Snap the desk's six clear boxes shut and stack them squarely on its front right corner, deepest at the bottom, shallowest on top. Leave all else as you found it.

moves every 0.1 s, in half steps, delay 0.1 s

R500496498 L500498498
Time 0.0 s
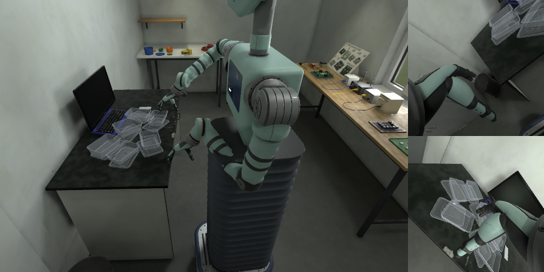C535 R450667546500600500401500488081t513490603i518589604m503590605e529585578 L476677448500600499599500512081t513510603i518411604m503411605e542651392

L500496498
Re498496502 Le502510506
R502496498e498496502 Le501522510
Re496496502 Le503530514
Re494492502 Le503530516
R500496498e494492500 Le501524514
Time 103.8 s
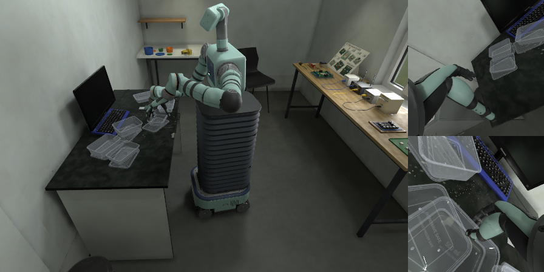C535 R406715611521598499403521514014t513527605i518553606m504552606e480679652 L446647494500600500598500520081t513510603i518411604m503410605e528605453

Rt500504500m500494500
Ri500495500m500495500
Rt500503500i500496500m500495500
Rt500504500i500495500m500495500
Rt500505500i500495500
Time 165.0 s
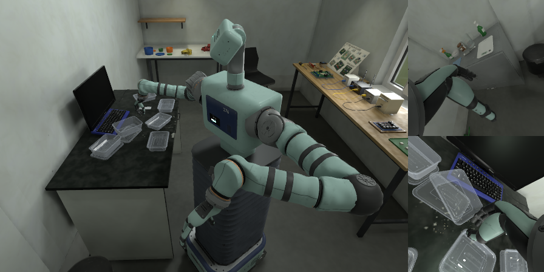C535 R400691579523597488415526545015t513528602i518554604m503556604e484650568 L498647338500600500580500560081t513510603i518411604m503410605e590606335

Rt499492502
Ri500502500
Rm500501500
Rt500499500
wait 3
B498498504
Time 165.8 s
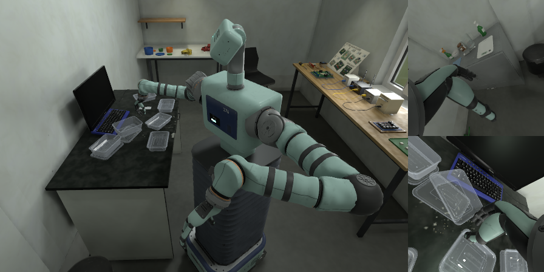C535 R401691579523597488415526545026t513520604i518559605m503559605e484650568 L498647338500600500580500560081t513510603i518411604m503410605e590606335

B492493515
B484485530
B476478544
B470472555
B466467563
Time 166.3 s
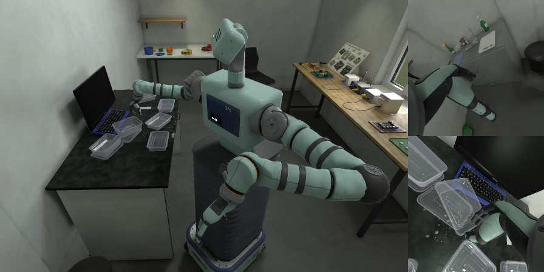C535 R391690574524597491410526536026t513520604i518559605m503559605e472650574 L514647345500600501573500568081t513510603i518411604m503410605e609605357

B465465567
B465466567
B467468563
B471472555
B477478544
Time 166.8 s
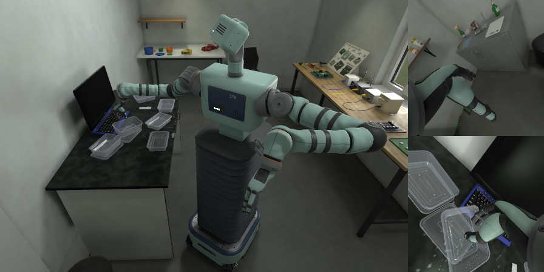C535 R369691562526597497404526513026t513520604i518559605m503559605e449650580 L545647370500600500554500584081t513510603i518411604m503410605e634606403

B484486529
B492493513
hold
hold
hold
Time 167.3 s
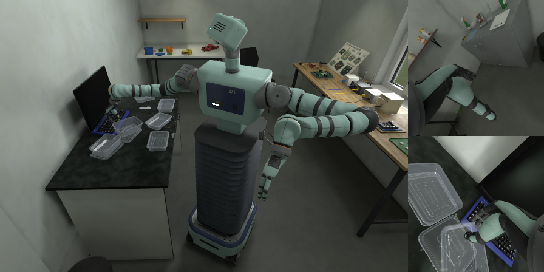C535 R363691557526597499404526505026t513520604i518559605m503559605e444650581 L553647378500600500548500588081t513510603i518411604m503410605e638606415

hold
hold
R502498504
hold
hold
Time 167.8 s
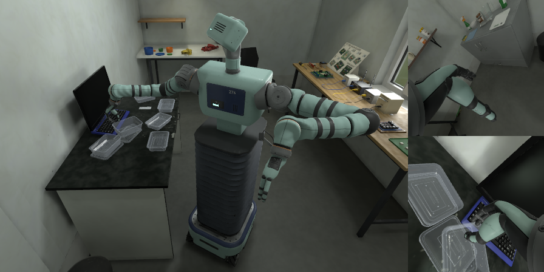C535 R363691557526597499404526506026t513520604i518559605m503559605e444650581 L553647378500600500548500588081t513510603i518411604m503410605e638606414

R499498490500502502500
R495502478498506502500
R491506459498510504500
R486510443498514506500
R474514432496518506500
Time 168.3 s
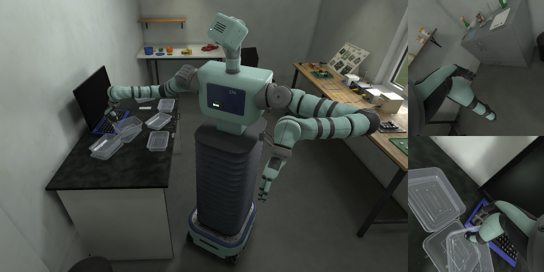C535 R362692550523597496403524511026t513520604i518559605m503559605e441653577 L553647378500600500548500588081t513510603i518411604m503410605e638606414

R464516428496520506500
R450514435498518508500
R439514448498512506500
R440514468498508504500
R447512485
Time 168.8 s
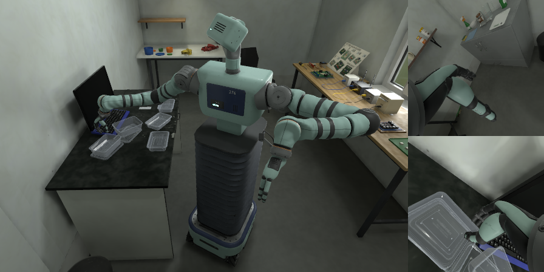C535 R348698533518598490405520525026t513520604i518559605m503559605e429655561 L553647378500600500548500588081t513510603i518411604m503410605e638606414

R462508494500502504500
R480506499
R492500501
hold
R502498500
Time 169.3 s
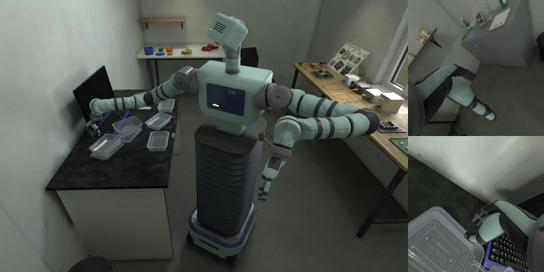C535 R340700531517598490405519526026t513520604i518559605m503559605e425653556 L553647378500600500548500588081t513510603i518411604m503410605e638606414

R502498500
hold
hold
hold
R502506498502500498500
R502516496504500496500
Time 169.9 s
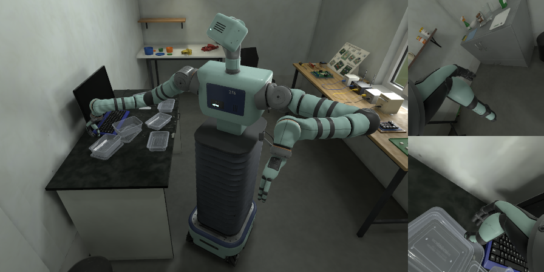C535 R340701531517598490406519527026t513520604i518559605m503559605e424654556 L553647378500600500548500588081t513510603i518411604m503410605e638606414

R502526492506500496500
R504534492
R506534494502500498500
R506528496
R506520500
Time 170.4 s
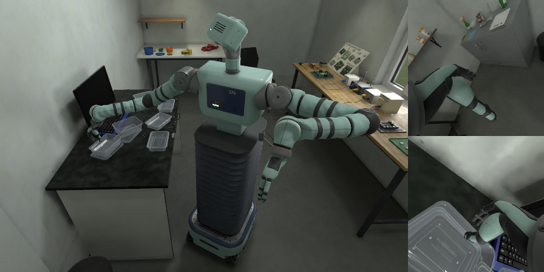C535 R341710529520598494406521527026t513520604i518559605m503559605e424656552 L553647378500600500548500588081t513510603i518411604m503410605e638606414

R506510502
hold
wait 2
Rt500505500i500496500m500495500
hold
Rt500505500i500496500
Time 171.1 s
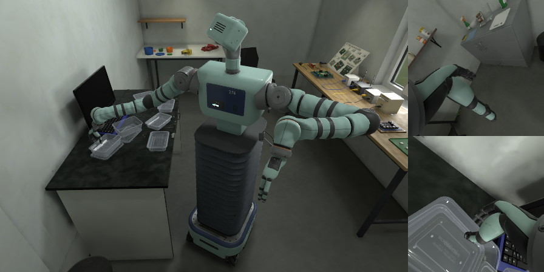C535 R342712529520598494406521527023t513522604i518557605m503557605e425656552 L553647378500600500548500588081t513510603i518411604m503410605e638606414

Rt500504500i500495500m500495500
Rt500504500m500495500
Rt500504500i500495500m500495500
Rt500504500i500495500m500495500
Rt500504500i500495500m500495500
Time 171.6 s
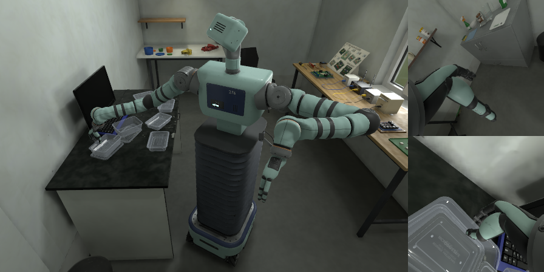C535 R342712529520598494406521527010t513528604i518551605m503550605e425656552 L553647378500600500548500588081t513510603i518411604m503410605e638606414

Rt500504500i500495500m500495500
Rt500504500i500495500m500495500
Rt500504500i500495500m500496500
Rt500505500m500497500
Rt500504499i500497499m500499499
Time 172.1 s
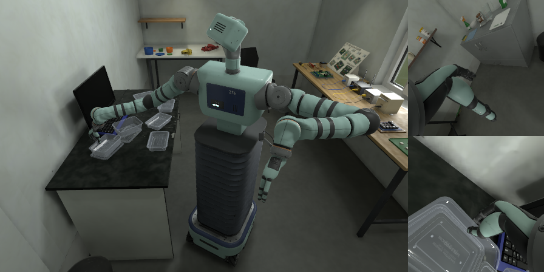C535 R342712529520598494406521527000t513532605i518544606m503544606e425656552 L553647378500600500548500588081t513510603i518411604m503410605e638606414

Rt501510496i499494497m500497498
Rt501515493i499491495m500495497
Rt501516493i499490495
Ri499489496m501494497
R502496500
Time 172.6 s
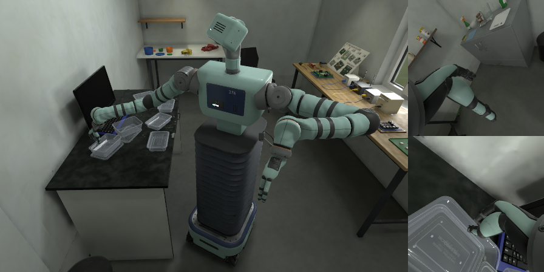C535 R342712529520598494406521527000t513534604i518543605m503543605e425656552 L553647378500600500548500588081t513510603i518411604m503410605e638606414

hold
Ri499489495m500494497
hold
R502494500
R502490500
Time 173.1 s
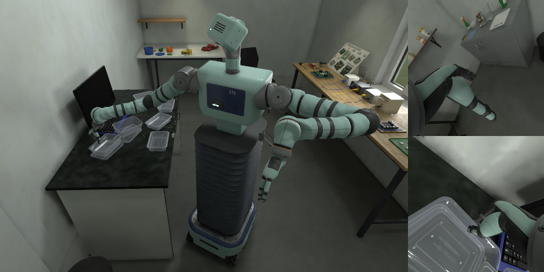C535 R342712529520598494406521527000t513534604i516543605m503543605e425656552 L553647378500600500548500588081t513510603i518411604m503410605e638606414

R502480500
R504468498500498500500
R514464493500492500500
R529464482500486500500
R544470471500480500500
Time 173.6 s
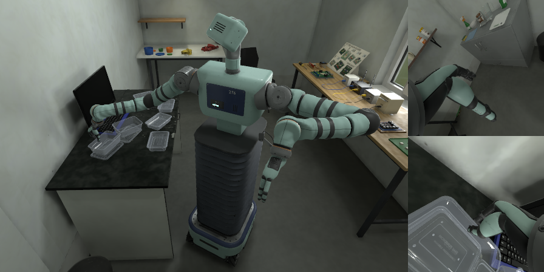C535 R344706527520598495405520523000t513534604i516543605m503542605e426656555 L553647378500600500548500588081t513510603i518411604m503410605e638606414

R559482458500474500500
R567494450500470498500
R571498448500466498500
R573502446500464498500
R573504446498466498500
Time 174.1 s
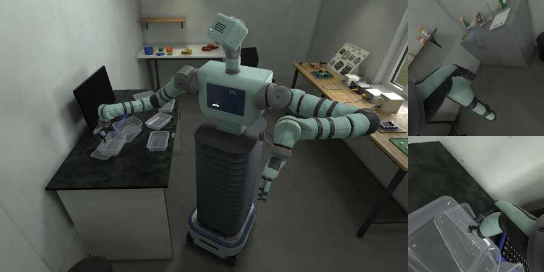C535 R360703515519598501402520497000t513534604i516543605m503542605e434660561 L553647378500600500548500588081t513510603i518411604m503410605e638606414

R573504446498466498500
R573504446500464498500
R573506446500464498500
R573508446498466498500
R569510450498468498500
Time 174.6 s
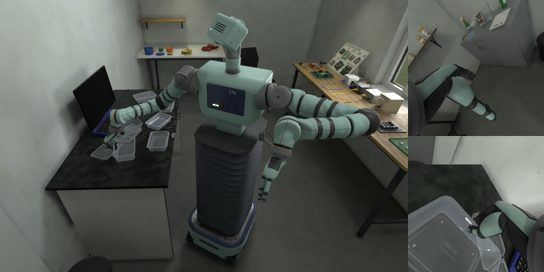C535 R380705500518598508408520465000t513534604i516543605m503542605e439663563 L553647378500600500548500588081t513510603i518411604m503410605e638606414

R561508456500472498500e513514491
R548504467500478498500e509512491
R531502478498484498500
R517502489498492498500
hold
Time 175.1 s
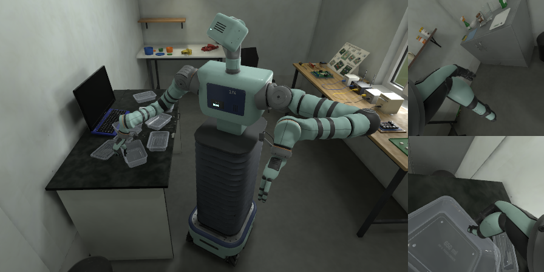C535 R393707490517598511418521447000t513534604i516543605m503542605e441666562 L553647378500600500548500588081t513510603i518411604m503410605e638606414

R502498500
hold
hold
R502504502498496500500
R502512502496494502500
R502518502494494502500
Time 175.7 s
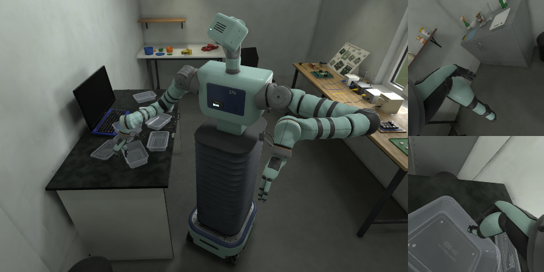C535 R394708490517598511419520444000t513534604i516543605m503542605e442666562 L553647378500600500548500588081t513510603i518411604m503410605e638606414

R502520502494494502500
R502516502t500516494m501495498
R500508500
R500502500
hold
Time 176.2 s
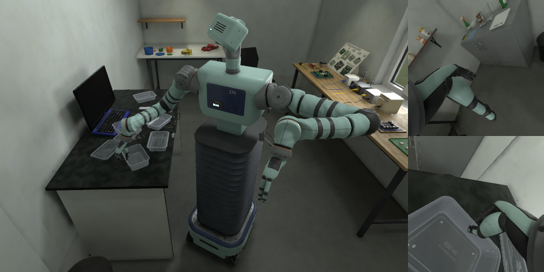C535 R394713490516598508421518441000t512534604i516543605m504543605e444667563 L553647378500600500548500588081t513510603i518411604m503410605e638606414

hold
hold
hold
R500498502
R500498504
hold
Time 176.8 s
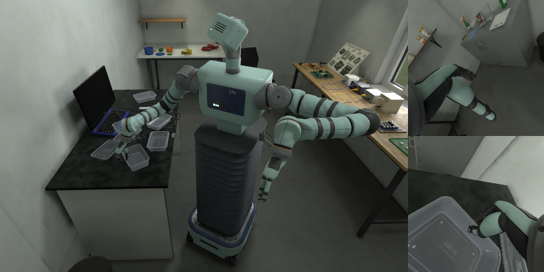C535 R394713490516598508421518441000t512534604i516543605m504543605e444667563 L553647378500600500548500588081t513510603i518411604m503410605e638606414

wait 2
Rt500508497i500495498m500497499
Rt499500500i500499500m500499500
Rt500499500i500501500m500501500
Rt500498500i500501500m500502500
Rt500498500i500502500m500503500
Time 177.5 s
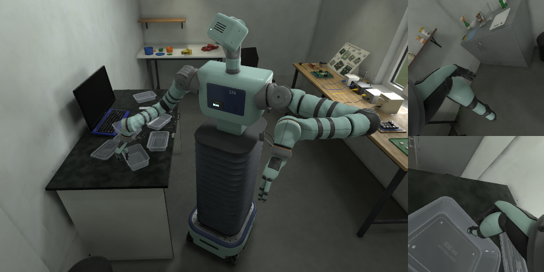C535 R394713490516598508421518441000t512532605i516544606m504544606e444667563 L553647378500600500548500588081t513510603i518411604m503410605e638606414

Rt500498500i500503500m500503500
Rt500492500i500509500m500510500
Rt501491500i501511500m500511500
Rt501493500
hold
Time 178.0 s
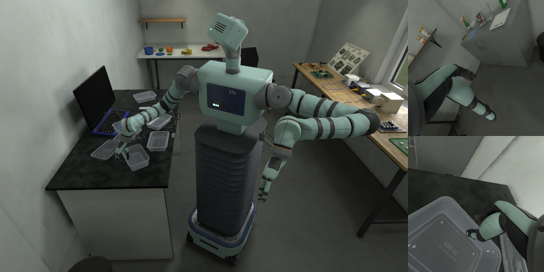C535 R394713490516598508421518441019t513523605i517554605m504555606e444667563 L553647378500600500548500588081t513510603i518411604m503410605e638606414

Ri501502500
hold
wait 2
R500490500
R498480500
R494464500
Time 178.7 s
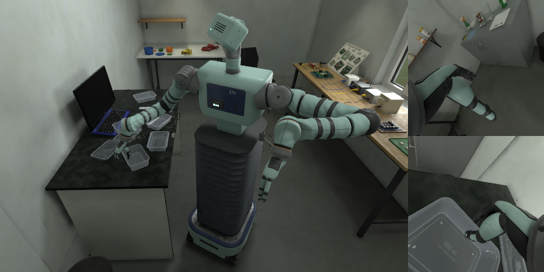C535 R393711490516598508421518441022t513522605i518556605m504557606e443666563 L553647378500600500548500588081t513510603i518411604m503410605e638606414

R494450498
R494450498
R494462498
R496476500
hold
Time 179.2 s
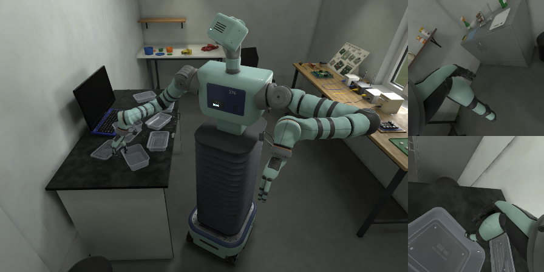C535 R392701489516598508421518441022t513522605i518556605m504557606e439663563 L553647378500600500548500588081t513510603i518411604m503410605e638606414

R502496500
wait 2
Rt500499500i500502500m500500499
Rt499492501i499510502m500492494
Rt500481501i498521501m501482480
Rt500472500i496528499m501481467
Rt501474498i496523497m502488465
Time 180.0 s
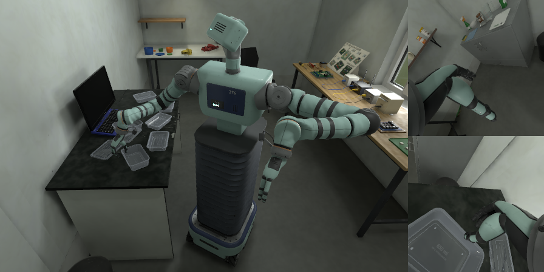C535 R392701489516598508421518441033t512512606i516570607m503544594e439663563 L553647378500600500548500588081t513510603i518411604m503410605e638606414

Rm501497476
hold
Rt500497499m500500496
hold
R500494502t500507500i500496501
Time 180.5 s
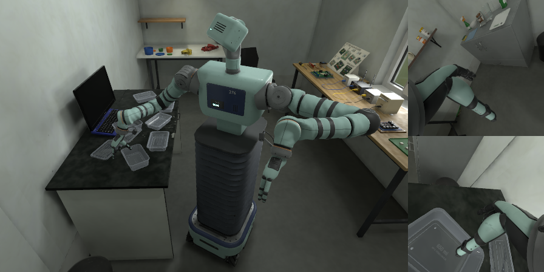C535 R392701489516598508421518441060t513490603i513589604m505537563e439663563 L553647378500600500548500588081t513510603i518411604m503410605e638606414

R500490502t500512497i500490499
R502486502t500515491i500488495
R502484502t500513487i500486487
R500484502t500511489i500489488
R500486502t500511494i500491492
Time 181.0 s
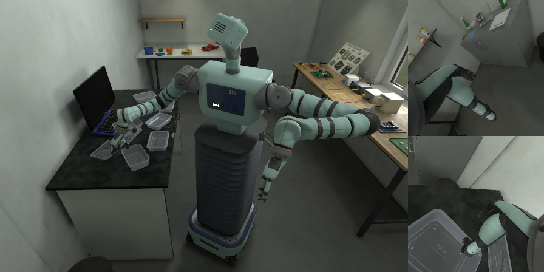C535 R391698489516598508421518441032t513509593i513570594m505536563e437661564 L553647378500600500548500588081t513510603i518411604m503410605e638606414

R502488500t501510497i501490497
Rt501511499i501491499
Rt501510500i501488500
Ri501495500
Rt500504500i500495500
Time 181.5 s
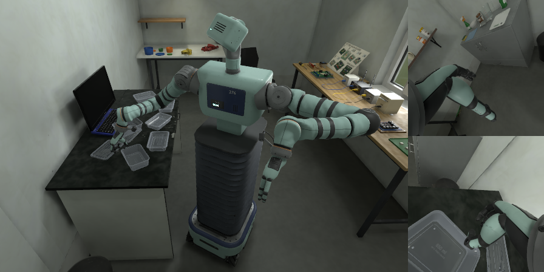C535 R392697489516598508421518441011t514523591i514556592m505536563e437661564 L553647378500600500548500588081t513510603i518411604m503410605e638606414

Rt500499500i500499500
Rt500495499i501495498m500500499 B500500495
Rt500498500i500498500 B499499485
R500498502i500499500 B498498472
Rt500505499i500497499m500500499 B498497460
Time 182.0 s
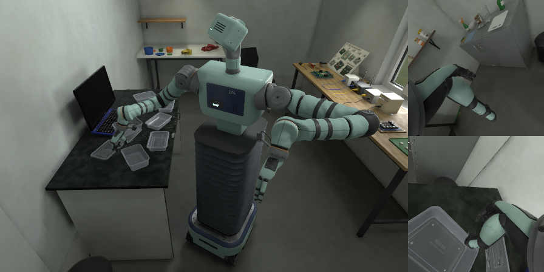C535 R391697496516598507418518445010t514522591i515553591m505536562e440661569 L547647378500600500552500585081t513510603i518411604m503410605e633606410

Rt500503500i500500501m500500501 B498497450
Rt500503499i500497499m500500501 B497496441
Rt500501500i500501500 B497496433
Ri500501500 B497496429
B496496427
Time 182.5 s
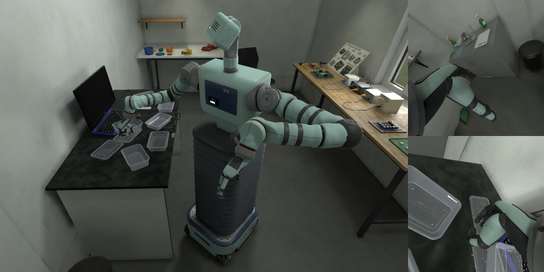C535 R391697533518598503408518466006t514526590i515552591m505536562e456661593 L515647382500600500571500571081t513510603i518411604m503410605e607606393

B496495426
B497495429
B497496433
B497497439
B497497448
